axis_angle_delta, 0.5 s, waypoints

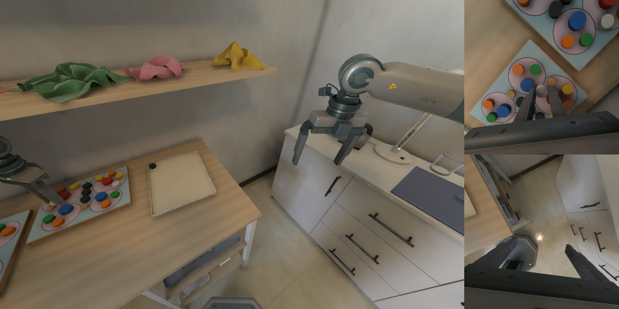R 515 -270 241, 0 0 -100, 0 -100 0, 128. L 469 692 63, 0 -1 -100, 13 99 -1, 31. Base. Camera 139 3 585, 76 1 -65, 1 -100 0

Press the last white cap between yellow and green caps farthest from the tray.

right position: 0.0 0.0 0.0; rotation: -0.30 0.95 0.00 0.1
left position: -0.8 3.4 -0.6; rotation: 0.08 0.02 1.00 5.8; gripper: 0.0
base: 0.0 0.0 0.0
